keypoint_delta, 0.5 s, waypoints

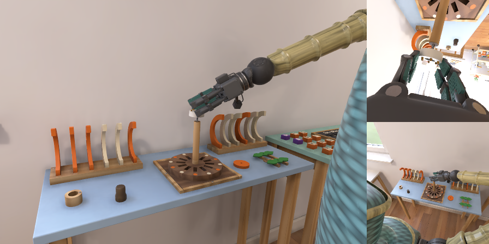R 47 121 715, -86 50 -8, 9 0 -100, 49. Camera 348, 1 24 97, 100 -3 0

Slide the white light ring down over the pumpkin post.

R501512499500500491499501510
